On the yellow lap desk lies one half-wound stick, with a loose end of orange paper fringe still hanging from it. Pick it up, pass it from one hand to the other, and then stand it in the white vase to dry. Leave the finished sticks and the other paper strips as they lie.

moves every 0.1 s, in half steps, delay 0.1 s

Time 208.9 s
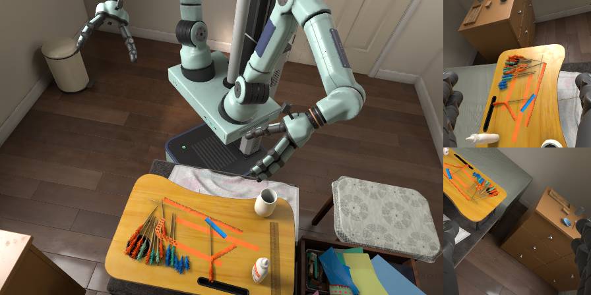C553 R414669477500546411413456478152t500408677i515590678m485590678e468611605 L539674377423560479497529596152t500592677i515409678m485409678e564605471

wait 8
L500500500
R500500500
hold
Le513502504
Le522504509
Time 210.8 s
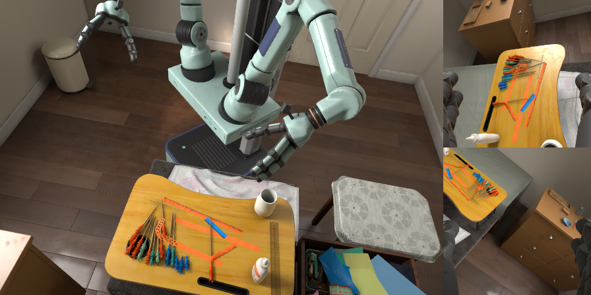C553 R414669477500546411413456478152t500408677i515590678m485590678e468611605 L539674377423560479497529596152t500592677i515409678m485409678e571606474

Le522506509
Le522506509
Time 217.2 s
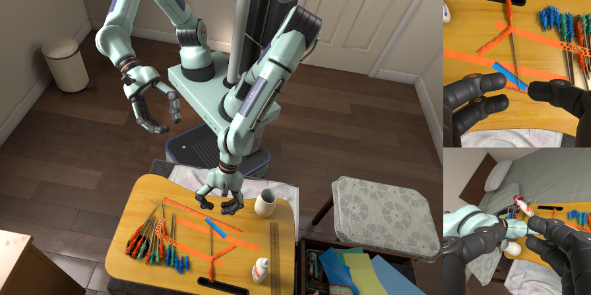C553 R477664391562545436428566477027t500473677i515523677m485523677e446622523 L517737360490594469401490502024t500524658i515478660m485478660e563613437

R526498466508500488500 L493564479519496494500
R520498474504500491500 L497550483515498496500
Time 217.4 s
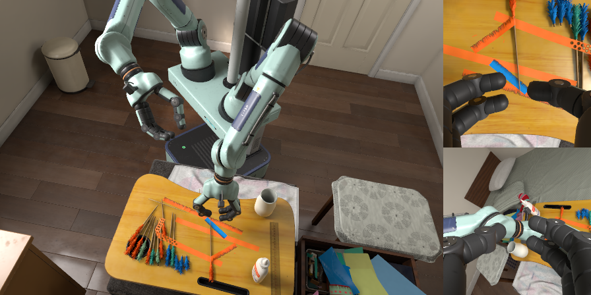C553 R481664386565544438432570479028t500473677i515524678m485524678e447625517 L515745358493597476400492498024t500524659i515478660m485478660e559617427

R512498481503500495500 L496534489511500496500
R508498488502500496500 L496520494505500498500
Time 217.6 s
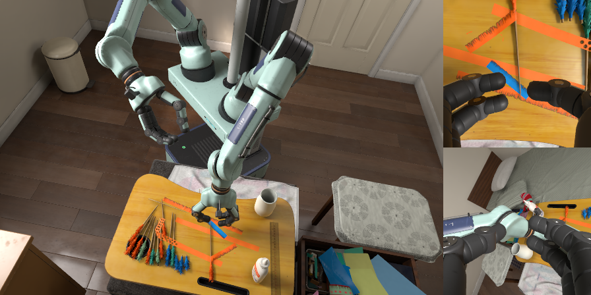C553 R483664383566544439434573480029t500473677i515525678m485525678e448627513 L515750356495598482400494497024t500524659i515477660m485477660e557621421

L499508497503500499500
hold
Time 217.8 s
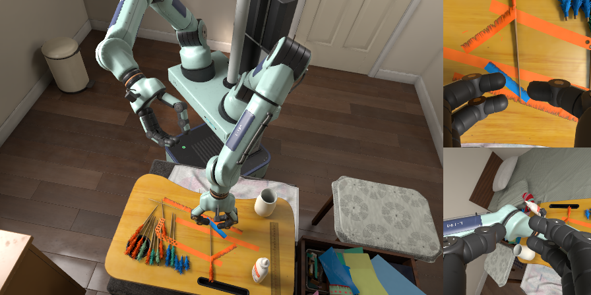C553 R484664381567543440435574481029t500473677i515525678m485525678e449628511 L515753355496599485400495497024t500524659i515477660m485477660e556623418

L500498500
hold
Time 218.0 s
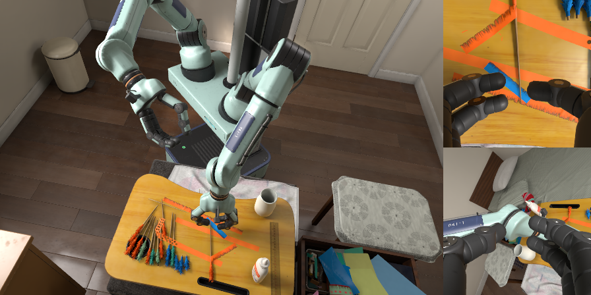C553 R484664381567543440435574481029t500473677i515525678m485525678e449628511 L515753355496599485400496497024t500524659i515477660m485477660e556623418

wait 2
L497508501503500499500t500497500i500502500m500502500
L496520503510500498500t500495500i500505500m500505500
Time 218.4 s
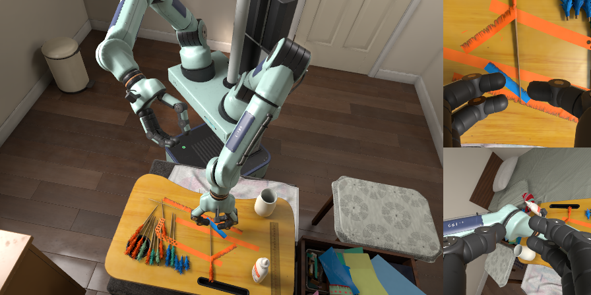C553 R484664381567543440435574481029t500473677i515525678m485525678e449628511 L515753355496599485400495497024t500524659i515477660m485477660e556623418

L494538504516500495500
L494548504521500495500t500501500i500500501m500500501
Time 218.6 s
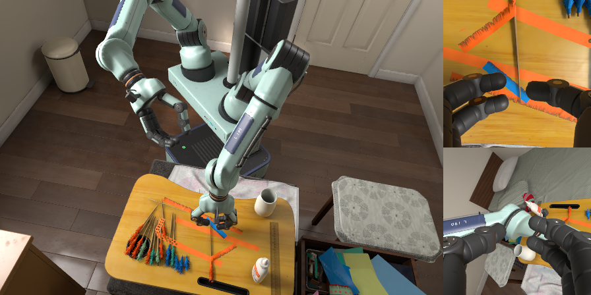C553 R484663381567543439435574481029t500473677i515525678m485525678e449628511 L514755355497599488400496497020t500521659i515479660m485479660e555625416

L494546504516500495500t500497498i500503499m500503499
L496538503510500498500t500501500i500501500m500501500
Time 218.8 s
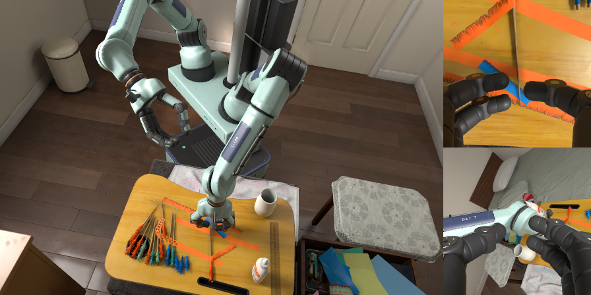C553 R484664381567543439435574481029t500473677i515525678m485525678e449628511 L514760356499600495400499496016t500520659i515481660m485481660e553629411

L497530501t500499499i500502499m500502499
L500524500t500495498i500505498m500505498
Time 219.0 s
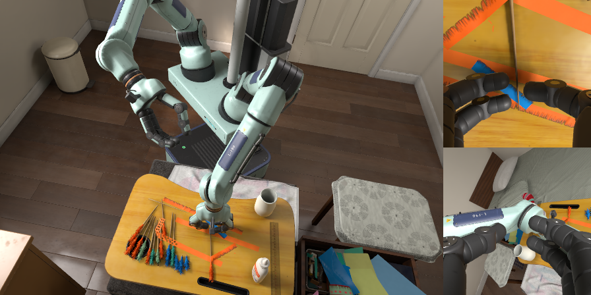C553 R484664381567543439435574481029t500473677i515525678m485525678e449628511 L513764356500600499400500496014t500519658i515482660m485482660e551632407

L500518500t500499500i500501500m500501500
L502512501t500496499i500503499m500503499
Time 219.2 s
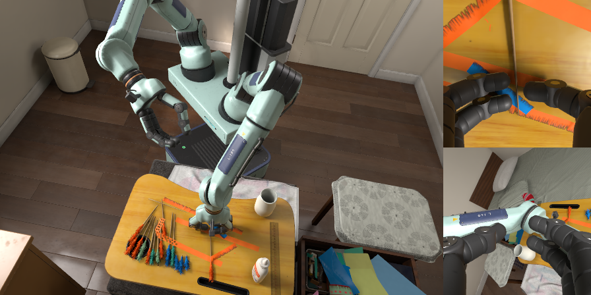C553 R484664381567543439435574481029t500473677i515525678m485525678e449628511 L513767356500600500400500496013t500518657i515483659m485483659e551634406

L499510502t500499501i500501501m500501501
Li500500501m500500501
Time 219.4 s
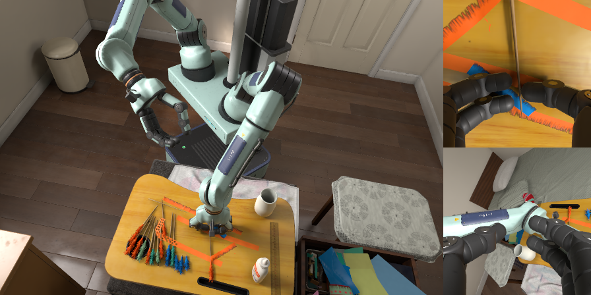C553 R484663381567543439435574481029t500473677i515525678m485525678e449628511 L513767356500600499400500496009t500517657i515485658m485485658e550634405

hold
hold
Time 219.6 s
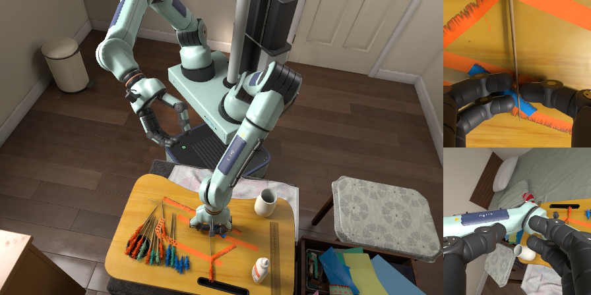C553 R484664381567543439435574481029t500473677i515525678m485525678e449628511 L513767356500600499400500496007t500515656i515486658m485486658e550634405

L502502501t500502502i500499502m500499502
L502494501
R500498500 L499494502
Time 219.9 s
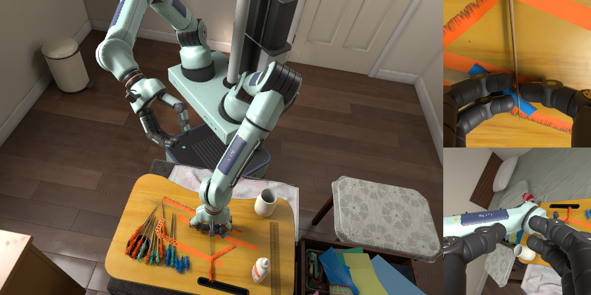C553 R484664381567543440435574481029t500473677i515525678m485525678e449628511 L513767356500600500400500496007t500515657i515486659m485486658e550634406

L499496502i500500501
Lt500502501i500498501m500498501
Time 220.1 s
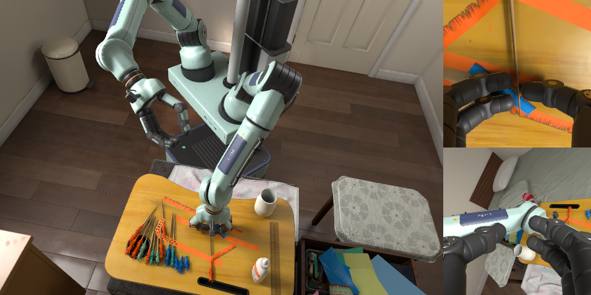C553 R484663381567543440435574481029t500473677i515525678m485525678e449628511 L513767356500600500400500496009t500517658i515485660m485485659e551633406

hold
Li500498500
Lt500501500m500499500
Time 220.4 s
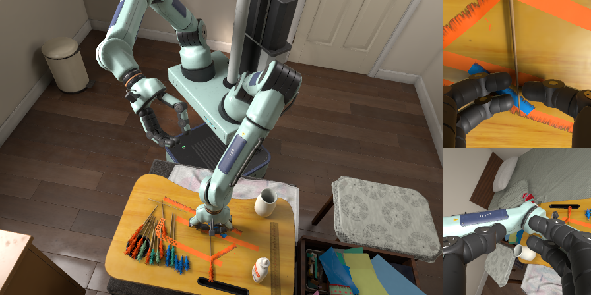C553 R484663381567543440435574481029t500473677i515525678m485525678e449628511 L513767356500600500400500496012t500518659i515484660m485484660e551633406

L500496500
L501490498
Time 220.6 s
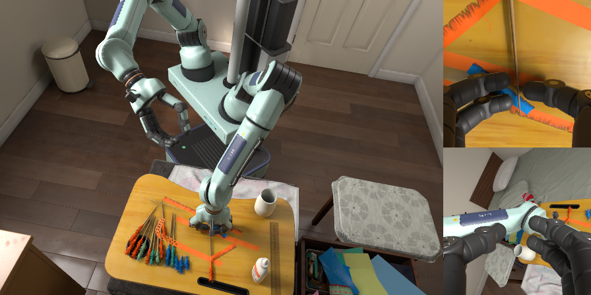C553 R484663381567543440435574481029t500473677i515525678m485525678e449628511 L513767356500600500400500496013t500518659i515483660m485483660e551633406

L501486489e507502499
L499488475e506510492
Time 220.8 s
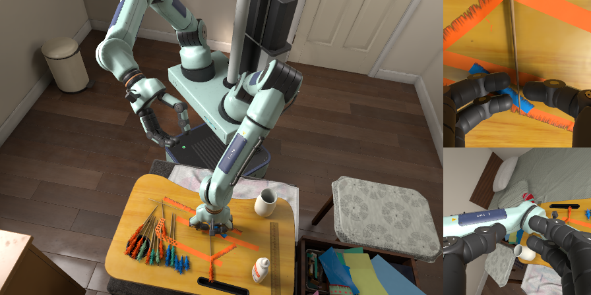C553 R484663381567543440435574481029t500473677i515525678m485525678e449628511 L513765356500600500400500496013t500519659i515483660m485483660e551633407

L501496462
L502502456
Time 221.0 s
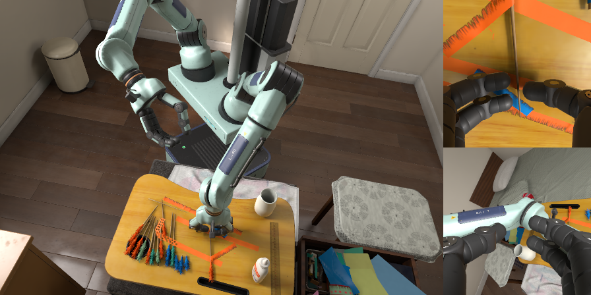C553 R484663381567543440435574481029t500473677i515525678m485525678e449628511 L513764353500600500400500496013t500519659i515483660m485483660e552633406

L503508462
L501512476
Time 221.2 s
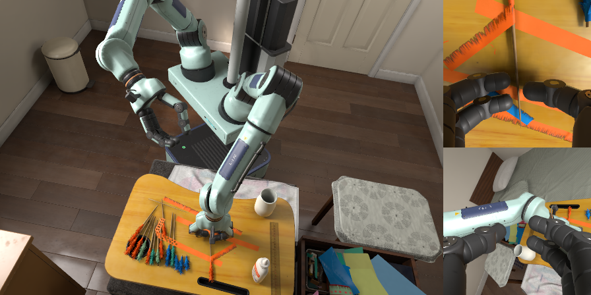C553 R484663381567543439435574481029t500473677i515525678m485525678e449628511 L514765348500600500400500496013t500519659i515483660m485483660e551636404

L499512488
hold
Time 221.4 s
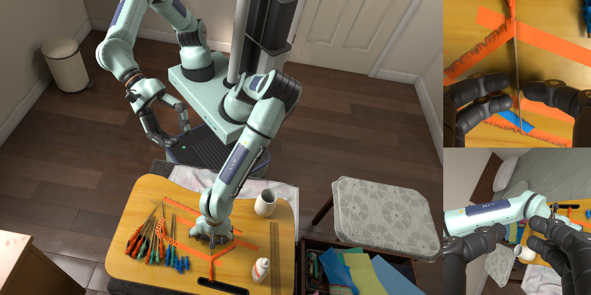C553 R484663381567543439435574481029t500473677i515525678m485525678e449628511 L514766346500600500400500496013t500519659i515483660m485483660e551638402

hold
hold
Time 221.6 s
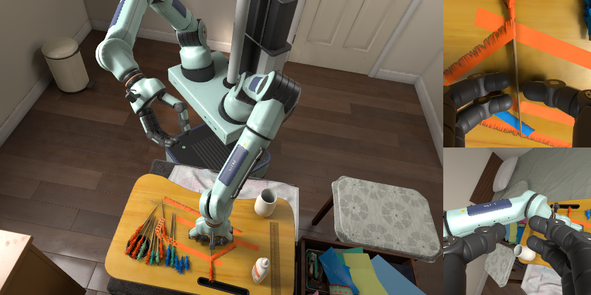C553 R484663381567543440435574481029t500473677i515525678m485525678e449628511 L514767346500600500400500496013t500519659i515483660m485483660e551638402

Lt500498500i500502500m500502500
Lt500494500i500505500m500505500
hold
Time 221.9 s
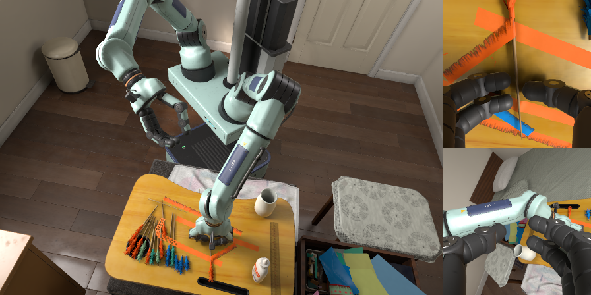C553 R484663381567543440435574481029t500473677i515525678m485525678e449628511 L514767346500600500400500496011t500518659i515484660m485484660e551638402

Li500505500m500505500
Lt500496500i500505500m500505500
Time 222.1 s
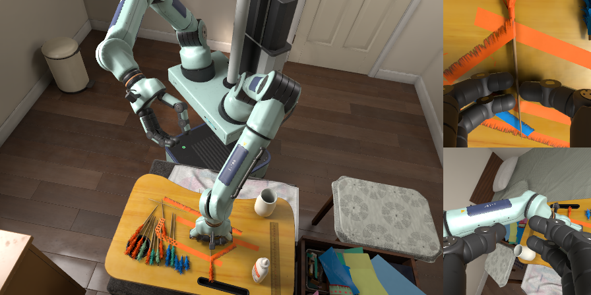C553 R484663381567543440435574481029t500473677i515525678m485525678e449628511 L514767346500600500400500496004t500513659i515487660m485487660e551638402

Li500505500m500505500
Lt500496500i500504500m500504500
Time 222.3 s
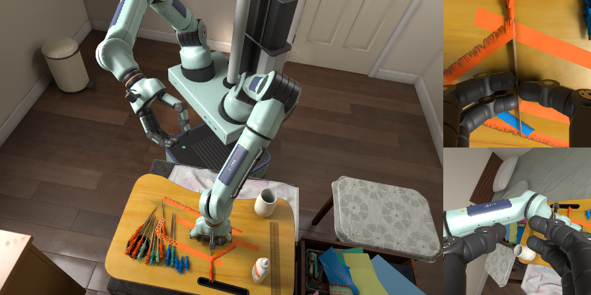C553 R484663381567543440435574481029t500473677i515525678m485525678e449628511 L514767346500600500400500496000t500512659i515490660m485490660e551638402

Lt500500499i500501499m500501499
Lt500498498i500502499m500502499
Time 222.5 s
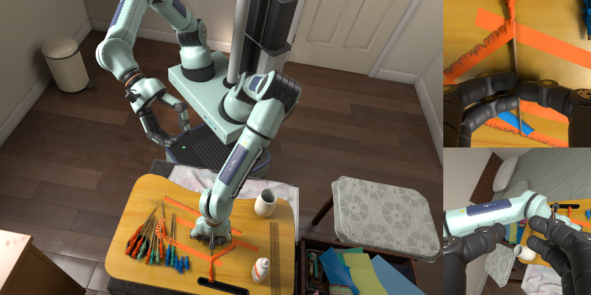C553 R484663381567543440435574481029t500473677i515525678m485525678e449628511 L514766346500600500400500496000t500511659i515491660m485491660e551638402

Li500502498m500502498
Lt500497498
hold
Lm500503499
L500498500
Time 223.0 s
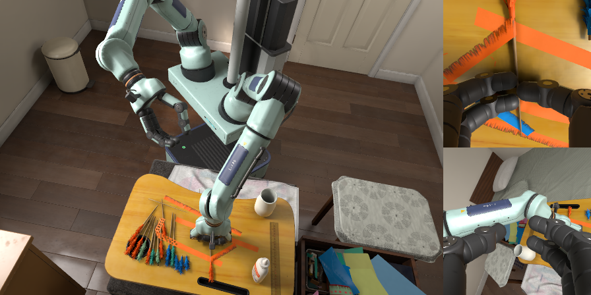C553 R484663381567543440435574481029t500473677i515525678m485525678e449628511 L514766346500600500400500496000t500511658i515491660m485491660e551638402

L500492500
L499478502497500501500
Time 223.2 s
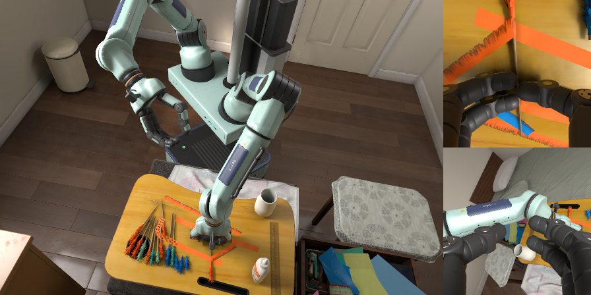C553 R484663381567543440435574481029t500473677i515525678m485525678e449628511 L514766346500600500400500496000t500511659i515491660m485491660e551638402

L499462502493500501500
L501442503487500503500
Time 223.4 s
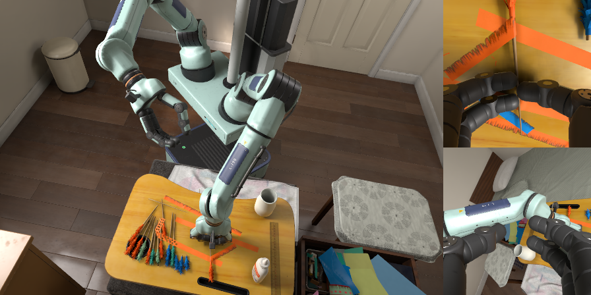C553 R484663381567543440435574481029t500473677i515525678m485525678e449628511 L514765346499600499400499496000t500511659i515491660m485491660e551637403

L503424504482500505500
L503408508476502508500
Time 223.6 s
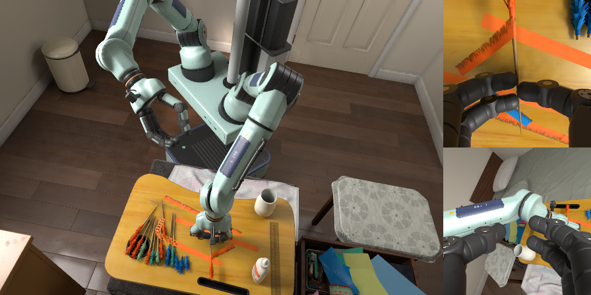C553 R484663381567543440435574481029t500473677i515525678m485525678e449628511 L513759346499600495400498496000t500511659i515491660m485491660e552633407

R500500500 L502400514473506509500
R504502497 L504398524477512511500
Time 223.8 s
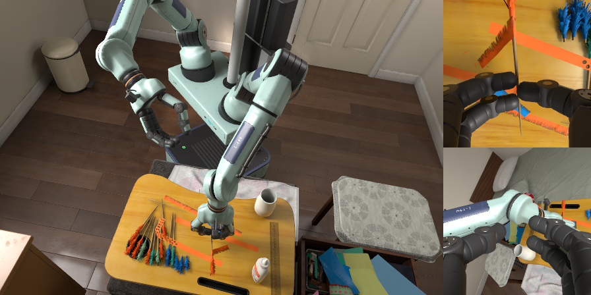C553 R484663381567543440435574481029t500473677i515525678m485525678e449628511 L514750346496599486400495497000t500511659i515491660m485491660e555626415

R508506493 L505398534479518512500
R519510485 L507400544482524513500
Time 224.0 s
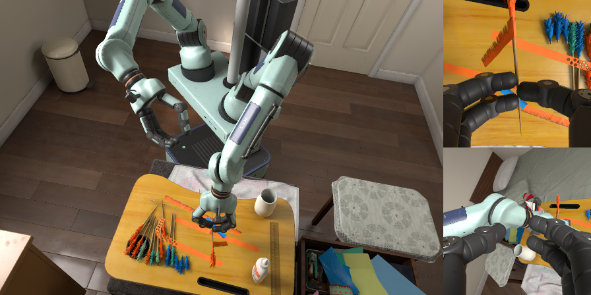C553 R484664381567543440435574481029t500473677i515525678m485525678e449628511 L514739348492597477400492502000t500511659i515491660m485491660e559619425

R527516478 L509402554485530513500
R533522470 L508402555487532513500
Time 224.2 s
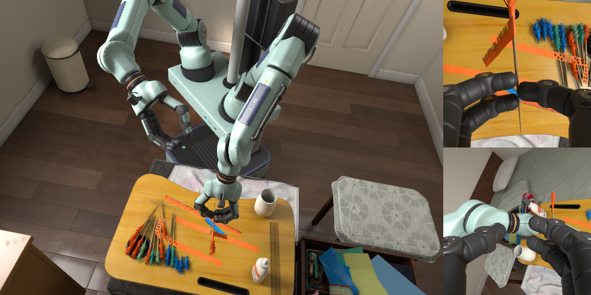C553 R486665379567543440435574481029t500473677i515525678m485525678e449629510 L514728353485595471401488511000t500511659i515491660m485491660e563613436

R537526465 L508402555487532513500
R543526463 L508400555487532513500
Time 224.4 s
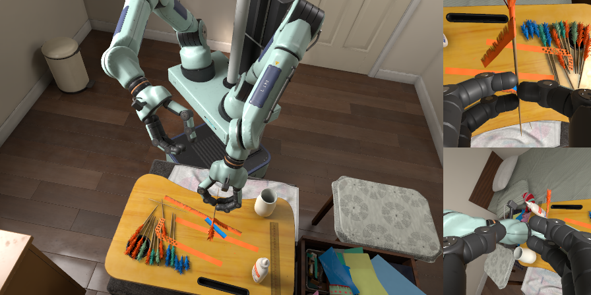C553 R489667376567543440435574481029t500473677i515525678m485525678e451631507 L515718358477592468404484523000t500511659i515491660m485491660e567609449

R542526465 L507404553487530513500
R536522469 L507412548489528513500
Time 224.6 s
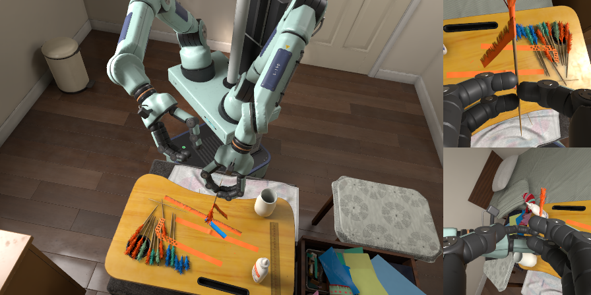C553 R494670373567543440435574481029t500473677i515525678m485525678e453633503 L516707364470589466408482534000t500511659i515491660m485491660e571607461

R529518472 L506426541490524511500
R519514480 L504446529494518508500
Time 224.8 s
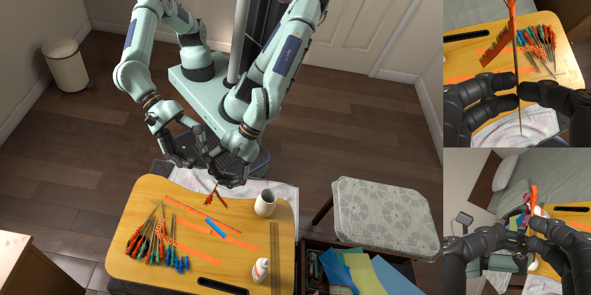C553 R498672369567543440435574481029t500473677i515525678m485525678e455636499 L517698369462586465413480544000t500511659i515491660m485491660e575607471

R512510488 L502466519497512505500
L500484509498506504500
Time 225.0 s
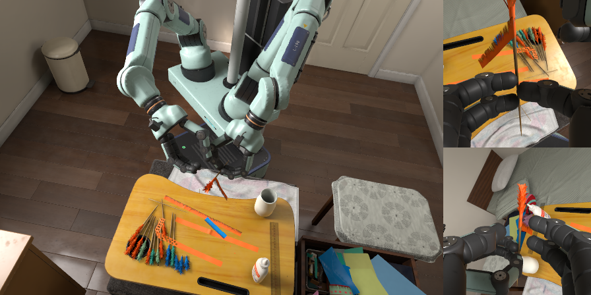C553 R500674367567543440435574481029t500473677i515525678m485525678e457638497 L517692373457583465416479551000t500511659i515491660m485491660e579608476

R503500499
hold
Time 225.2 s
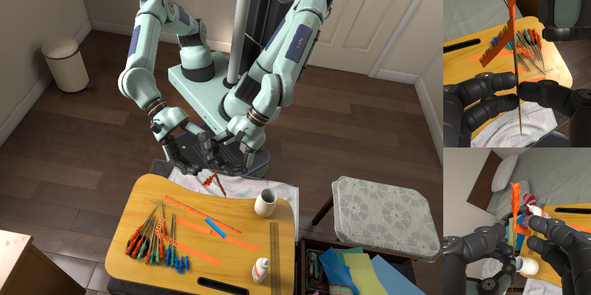C553 R501674366567543440435574481029t500473677i515525678m485525678e457638497 L517690374455583465418478553000t500511659i515491660m485491660e580609478

hold
hold
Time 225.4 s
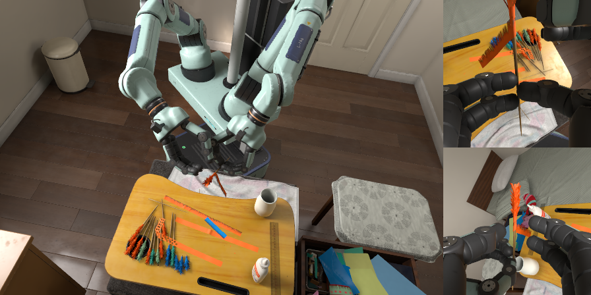C553 R501674366567543440435574481029t500473677i515525678m485525678e457638497 L517690374455582465418478553000t500511659i515491660m485491660e580609478

R504502497t500504500i500496500m500496500
R508504493t500503499i500498499m500498499
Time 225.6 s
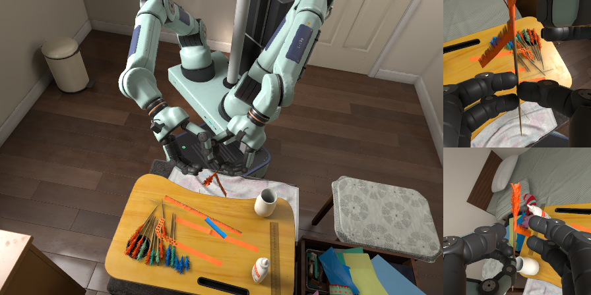C553 R501674366567543439435574481028t500474677i515525678m485525678e457638497 L517690374455582465418478553000t500511659i515491660m485491660e580609478

R515510487t500506499i500496499m500496499
R521512484t500502500i500498500m500498500
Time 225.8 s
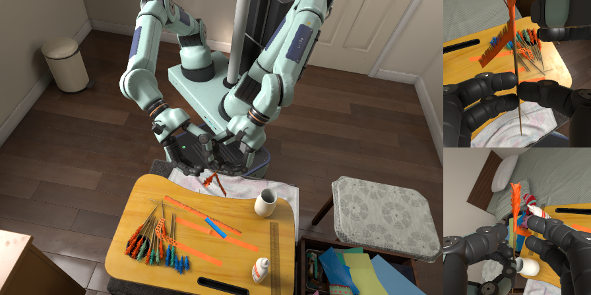C553 R502675365567543440435574481023t500476676i515522678m485522678e458638496 L517690374455582465418478553000t500511659i515491660m485491660e580609477

R525512481497498501500t500502500i500498500m500498500
R525512481t500500501i500500501m500500501
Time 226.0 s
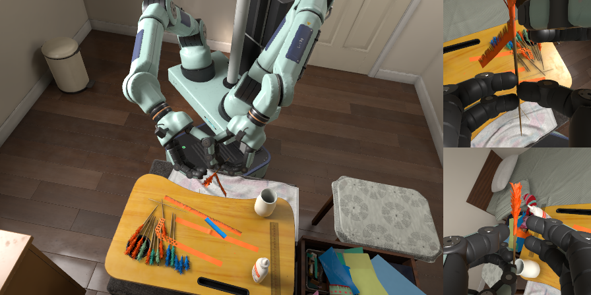C553 R505676363567543440435574481020t500478676i515521678m485521678e459640494 L517690374455582465418478553000t500511659i515491660m485491660e580609477

R519510485t500503500i500497500m500497500
R512506490t500504500i500495500m500495500
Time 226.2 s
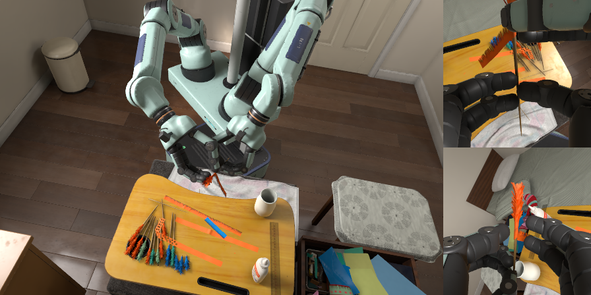C553 R507677361567543440435573480019t500479677i515521678m485521678e461642492 L517690374455582465418478553000t500511659i515491660m485491660e580609477

Rt500502500i500499500m500499500 L500498500
Rt500504499i500497499m500497499
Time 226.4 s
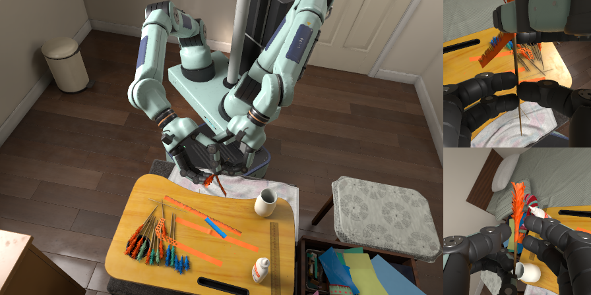C553 R508678360567543440435573480014t500481676i515518678m485518678e462643491 L517690374455582465418478553000t500511659i515491660m485491660e580609477

Rt500502500i500498500m500498500
Rt500504500i500495500m500495500
Rt500504501
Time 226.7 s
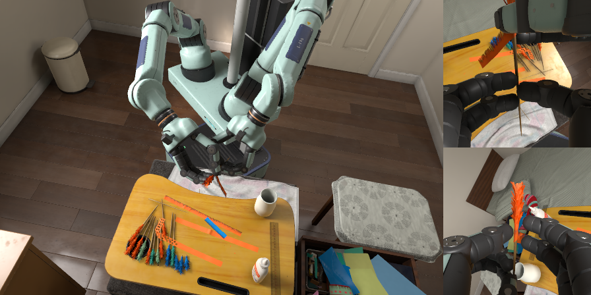C553 R508678360567543440435573480010t500484676i515516678m485516678e462643491 L517689374455582465418478553000t500511659i515491660m485491660e580609477

Rt500504500i500496500m500496500
Rt500505500i500495500m500495500
